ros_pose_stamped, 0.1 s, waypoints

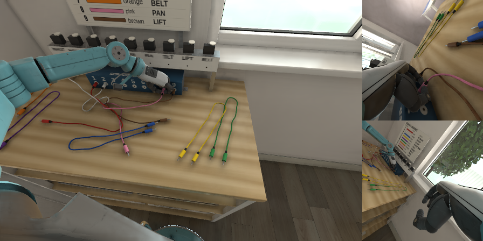R 432 -303 255, 16 23 -96, 76 59 27, 10, tips 17 29 106, 18 65 107, 6 44 74. L 593 274 22, 32 -4 -95, -23 97 -12, 0, tips 19 -35 106, 19 -56 109, 6 -45 62. Base. Camera 181 28 451, 56 23 -79, 38 -92 0
right_pose: {position: {x: 0.4319, y: -0.3034, z: 0.2553}, orientation: {x: 0.428, y: 0.893, z: 0.141, w: 0.022}}
right_gripper: {position: 0.0103}
right_thumb: {thumb_x: 0.0172, thumb_y: 0.0290, thumb_z: 0.1060}
right_index: {index_x: 0.0180, index_y: 0.0648, index_z: 0.1074}
right_middle: {middle_x: 0.0062, middle_y: 0.0437, middle_z: 0.0737}
left_pose: {position: {x: 0.5934, y: 0.2742, z: 0.0224}, orientation: {x: -0.125, y: 0.978, z: -0.042, w: 0.160}}
left_gripper: {position: 0.0002}
left_thumb: {thumb_x: 0.0188, thumb_y: -0.0354, thumb_z: 0.1064}
left_index: {index_x: 0.0186, index_y: -0.0560, index_z: 0.1086}
left_middle: {middle_x: 0.0062, middle_y: -0.0453, middle_z: 0.0622}
base: {forward: 0.0000, left: 0.0000, turn_left: 0.000}

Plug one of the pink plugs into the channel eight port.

right_pose: {position: {x: 0.4328, y: -0.3019, z: 0.2547}, orientation: {x: 0.425, y: 0.895, z: 0.138, w: 0.025}}
right_gripper: {position: 0.0115}
right_thumb: {thumb_x: 0.0172, thumb_y: 0.0289, thumb_z: 0.1060}
right_index: {index_x: 0.0180, index_y: 0.0648, index_z: 0.1073}
right_middle: {middle_x: 0.0062, middle_y: 0.0439, middle_z: 0.0733}
left_pose: {position: {x: 0.6010, y: 0.2779, z: 0.0241}, orientation: {x: -0.130, y: 0.977, z: -0.042, w: 0.163}}
left_gripper: {position: 0.0000}
left_thumb: {thumb_x: 0.0203, thumb_y: -0.0556, thumb_z: 0.0931}
left_index: {index_x: 0.0229, index_y: -0.0365, index_z: 0.0942}
left_middle: {middle_x: 0.0063, middle_y: -0.0453, middle_z: 0.0621}
base: {forward: 0.0001, left: 0.0001, turn_left: 0.000}
